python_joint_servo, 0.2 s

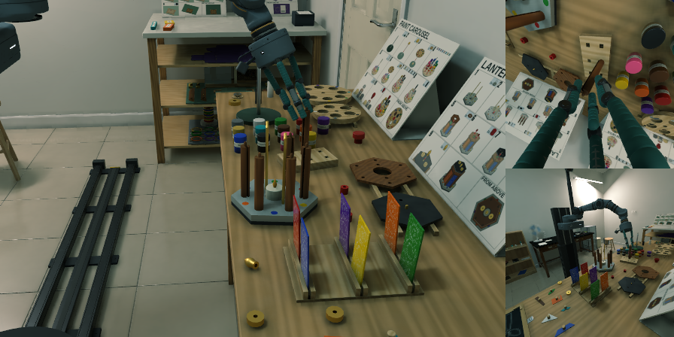R joints -22 5 75 51 -49 48 -26, 802 126 949, 41 -28 -87, -72 48 -50, 31. Torso joints 892. Base. Camera 564 -1033 1360, 9 90 -43, 100 -10 0
arm.servo_j([-0.389, 0.083, 1.304, 0.882, -0.858, 0.836, -0.450])
arm.gripper.move(0.031)
torso.move(0.892)
base.move(0.000, 0.000, 0.000)

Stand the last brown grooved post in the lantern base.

arm.servo_j([-0.389, 0.082, 1.303, 0.881, -0.857, 0.838, -0.453])
arm.gripper.move(0.018)
